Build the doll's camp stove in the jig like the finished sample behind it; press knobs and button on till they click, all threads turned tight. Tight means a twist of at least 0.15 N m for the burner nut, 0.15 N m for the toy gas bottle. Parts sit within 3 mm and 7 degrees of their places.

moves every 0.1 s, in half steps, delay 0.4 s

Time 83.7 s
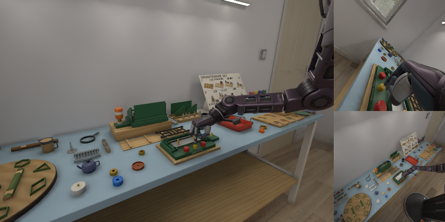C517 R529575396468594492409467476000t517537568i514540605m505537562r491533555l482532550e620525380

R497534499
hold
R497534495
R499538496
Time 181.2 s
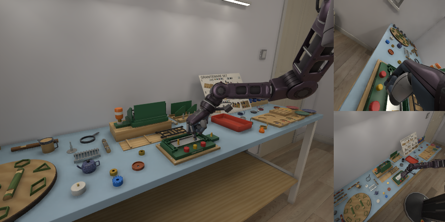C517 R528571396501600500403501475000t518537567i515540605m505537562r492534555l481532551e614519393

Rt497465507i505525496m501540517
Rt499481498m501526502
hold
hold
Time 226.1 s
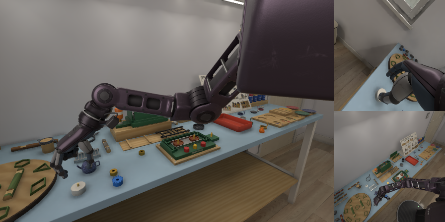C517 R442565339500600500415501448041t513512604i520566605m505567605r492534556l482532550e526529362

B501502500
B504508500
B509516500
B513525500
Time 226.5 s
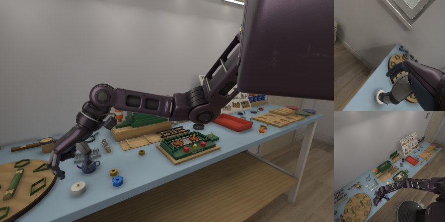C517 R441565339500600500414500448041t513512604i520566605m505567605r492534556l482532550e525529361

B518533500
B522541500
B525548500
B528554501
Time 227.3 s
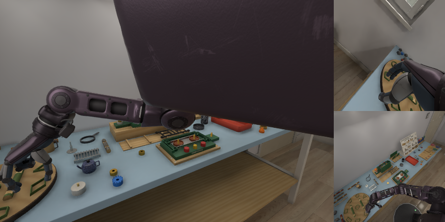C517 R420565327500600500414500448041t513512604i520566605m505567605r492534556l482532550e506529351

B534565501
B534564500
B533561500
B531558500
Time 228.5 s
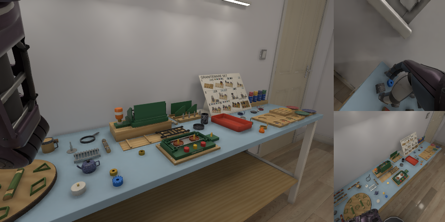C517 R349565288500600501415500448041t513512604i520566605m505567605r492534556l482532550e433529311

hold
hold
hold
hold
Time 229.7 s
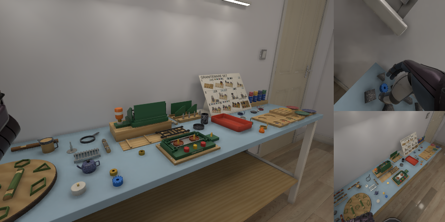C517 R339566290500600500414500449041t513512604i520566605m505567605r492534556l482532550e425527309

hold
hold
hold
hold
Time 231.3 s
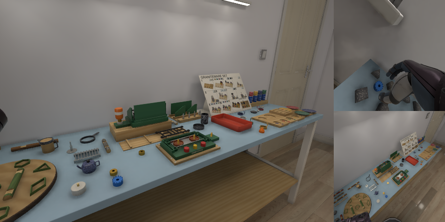C517 R335568293500600500413500450041t513512604i520566605m505567605r492534556l482532550e420523310

R484544494500504500500
R488544496
R492540496
R496530498
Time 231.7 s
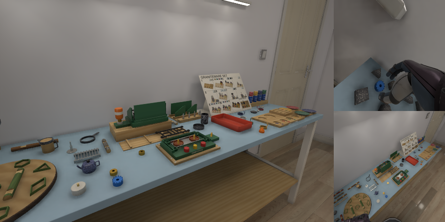C517 R332574293500600500412500452041t513512604i520566605m505567605r492534556l482532550e417524306

R499520498
R499510498
R501504497
hold
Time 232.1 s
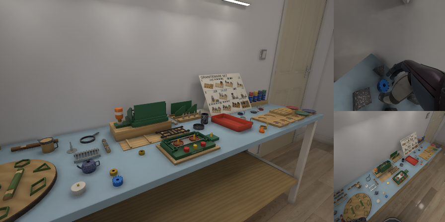C517 R330581292500600499412500453041t513512604i520566605m505567605r492534556l482532550e414523303

Rt500505500i500495500m500496500
hold
Rt500505500i500495500m500496500
Rt500504500i500495500m500496500
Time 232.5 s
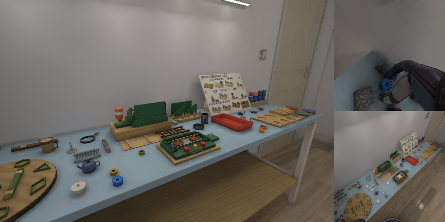C517 R330584292500600500412500453041t513512604i520566605m505567605r492534556l482532550e413523301

Rt500504500i500495500m500496500
Rt500504500i500495500m500496500
Rt500504500i500495500m500496500
Rt500499500i500499500m500496500
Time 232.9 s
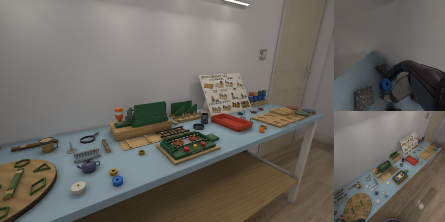C517 R330584292500600500412500453032t513517604i520561605m505563605r492534556l482532550e413523301

Rt500501500i500499500m500501500
Rt501508498i499496499m500498499r500500499
Rt501516496i499493498m500496498r500500497l501500498
Rt501517496i499491498m500493498
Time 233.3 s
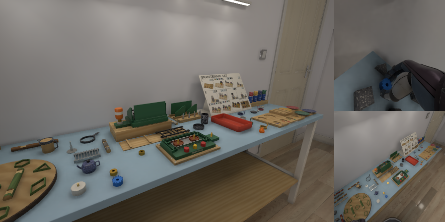C517 R330584292500600500412500453026t513519605i520557606m505558605r492534556l482532550e413523301

Ri499491497m500493498
Rr500500498l501500498
Rt502515496m500492497r499500498
Ri499492498m500493498r499500498l501500498
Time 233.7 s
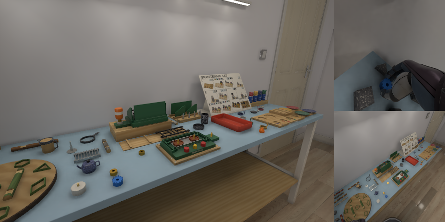C517 R330584292500600500412500453023t513521604i520556605m505558605r492534554l482532549e413523301

hold
Rt503516496r500500498l500500498
R501494497m499492497l500500498
R501488497t503517495i498491497r500501498
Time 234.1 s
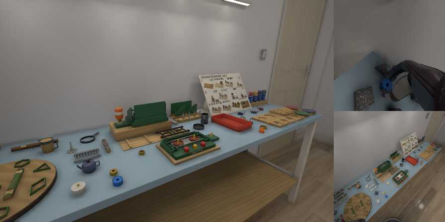C517 R330584292500600500412500453023t512521604i520555605m505558605r492534551l483532547e413523301

R503474501t502517495r500501498l500501499
R509458506
R527448518501496502500
R551454533500492500500
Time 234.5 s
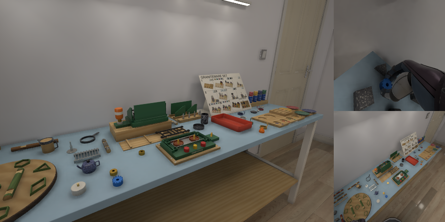C517 R330584292500600500412500453022t513521604i520556605m505557605r492534550l483532545e413523301

R577464549500488500500r500501499l500501499
R591472559500486500500
R597476564500484500500
R601480567499482498500
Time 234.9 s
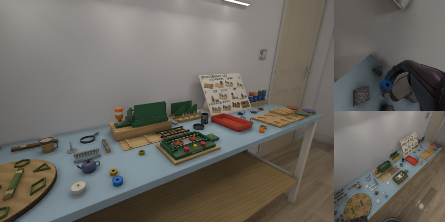C517 R334575295500600500413500451022t513521604i519556605m505557605r492534548l482533544e419524308

R602480568499482498500
R602480568500484500500
R601480567500484500500
R601480567502484499500
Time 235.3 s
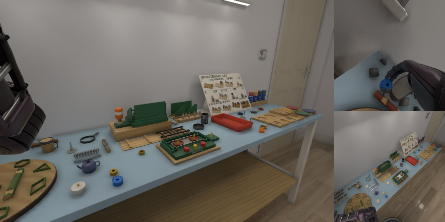C517 R349571306499600500417500445022t513521604i519556605m505557605r492535547l482534543e431525317

R597480564501484497500
R596480563499484498500
R583482555499484498500e565460531
R565486543500488500500t500517495r500501499l500501500e549458529
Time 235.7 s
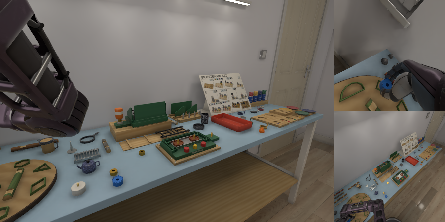C517 R368567319499600500423500436022t513521604i519556605m505557605r492535547l482534543e448522326

R540492526e529468521
Re514482510
R504498502
hold
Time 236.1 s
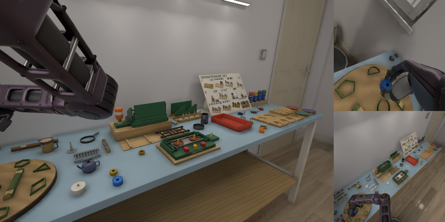C517 R386564330500600500430500428022t513521604i519556605m505557605r492535547l482534543e462516333

hold
hold
B498496500
B495491500
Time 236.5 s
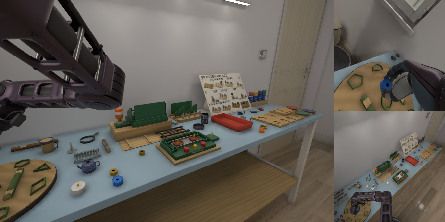C517 R389563333500600500431500427022t511521604i519555605m505557605r492536547l482535543e466511336

B492483500
Rt503517495i499491498 B488476500
B485469500
B481464500
B479458500
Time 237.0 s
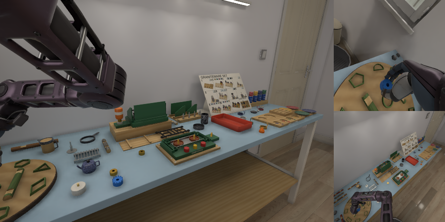C517 R391563334500600500431500427022t511521604i519555605m505557605r492536547l482535543e468511337

B476453501
B473448501
B471444501
B470441500
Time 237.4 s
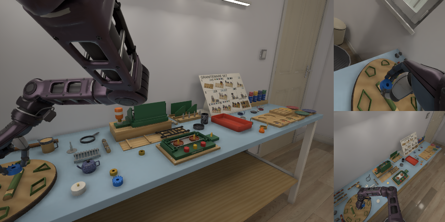C517 R404563342500600500431500427022t512521604i520556605m505557605r492536547l482535543e479511343

B469438500
B467435500
B467434501
B466433501
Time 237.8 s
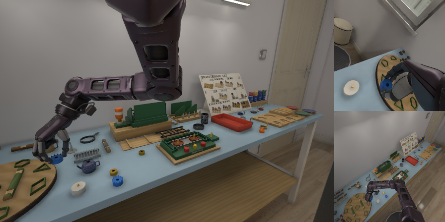C517 R425563353500600500431500427022t512521604i520556605m505557605r492536547l482535543e499511354

B466434500
B467435500
B468436500
B469439501
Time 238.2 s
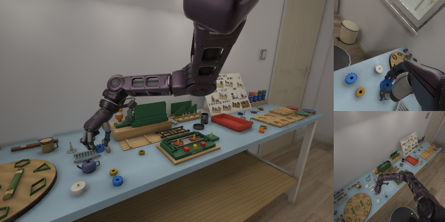C517 R450563368500600500432500427022t512521604i520556605m505557605r492536547l482535543e524511369

B470442501
B473446500
B475451500
B478456500
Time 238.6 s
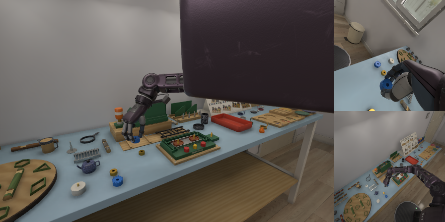C517 R476563383500600500432500427022t512521604i520556605m505557605r492536547l482535543e550511384

B480462501
B484469500
B487474500
B491481500
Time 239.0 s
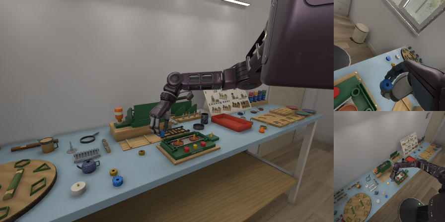C517 R497563395500600500432500427022t512521604i520556605m505557605r492536547l482535543e572511396

B494488500
hold
hold
hold
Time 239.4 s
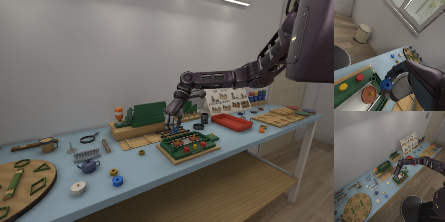C517 R510563402500600500432500427022t512521604i520556605m505557605r492536547l482535543e587511405

R499500498
hold
hold
hold
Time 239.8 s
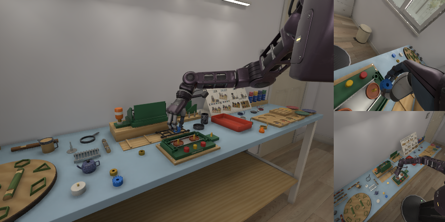C517 R511563402500600500432500427022t512521604i520556605m505557605r492536547l482535543e588511406

hold
R503514498500502500500
R507530500500506500500
R508540502
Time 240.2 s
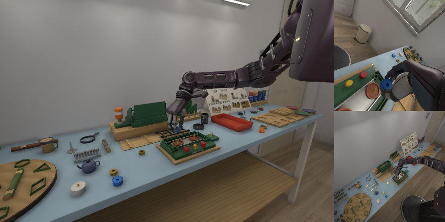C517 R511563403500600500432500427022t512521604i520556605m505557605r492536547l482535543e588511406

R507536500500504500500
R503522498
R501510497500502500500
hold
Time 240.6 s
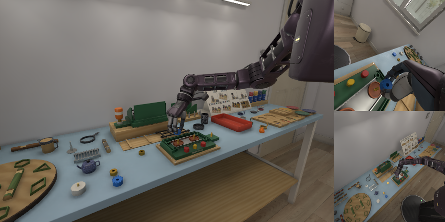C517 R512567403500600500430500429022t512521604i520556605m505557605r492536547l482535543e589512405

hold
hold
hold
hold
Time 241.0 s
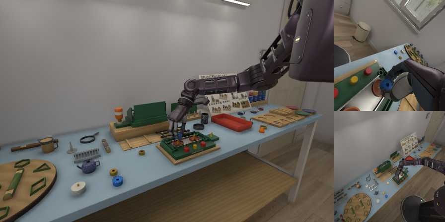C517 R512570403500600500429500429022t512521604i520556605m505557605r492536547l482535543e589514404

hold
hold
R499498498
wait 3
R499502496
R499504496
R501510494
R502512496
R502512496
R501510497
hold
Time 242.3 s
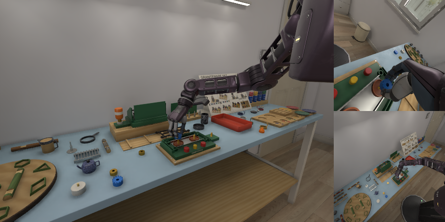C517 R512571403500600500429500430022t512521604i520556605m505557605r492536547l482535543e589514404

hold
hold
R499506498
R499512498
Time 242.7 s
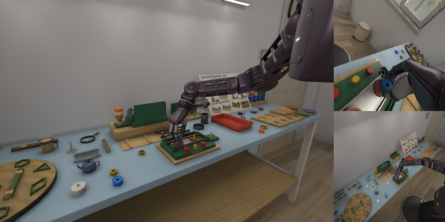C517 R513573402500600500429500430022t512521604i520556605m505557605r492536547l482535543e589515403

R499518498
R501516497t502513497i499492498m500494499
R501510497t500504499i500497499m500498499
Rt500499500i500501500m500501500
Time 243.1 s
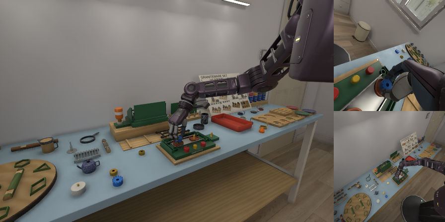C517 R513574402500600500429500430022t512521604i520556605m505557605r492536547l482535543e589515403

Rt500497500i500503500m500503500
Rt500496500i500505500m500505500
Rt500495500i500508500m500507500r500499503l501498502
Ri500506500m500503500l500499502
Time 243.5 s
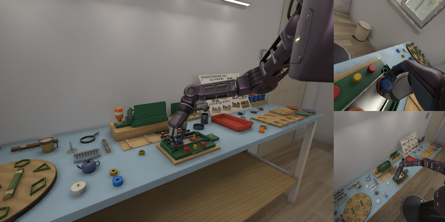C517 R512577402500600500429500430024t512520604i520556605m505558605r492536547l482535543e588516402

Rt500498500i500503500m501501500r500498506l500498505
Rr500499503l500499504
Rl500500502
Rr500500502l501500501
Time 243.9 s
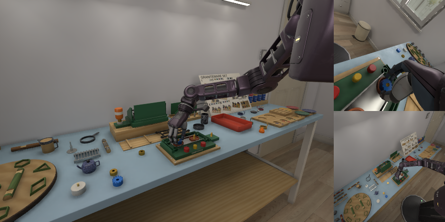C517 R513577402500600500429500430034t512516604i520562606m505564605r492536548l482534544e588516402

Rt501500500l501500501
hold
Rr500500502l500500502
R498494497
R494482495
R482468484500498500500t500497500i500502500m500503500
R463458467500494500500
